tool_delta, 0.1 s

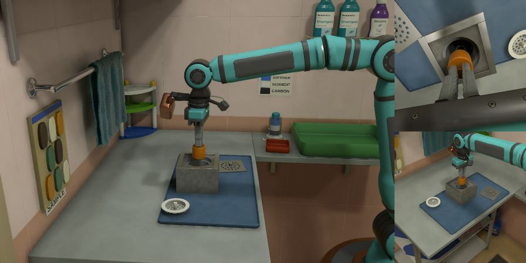R 6 449 1171, 0 100 0, -21 0 -98, 9. Camera 607, 0 33 94, 100 0 0

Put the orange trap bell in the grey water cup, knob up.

R499501506500500500491
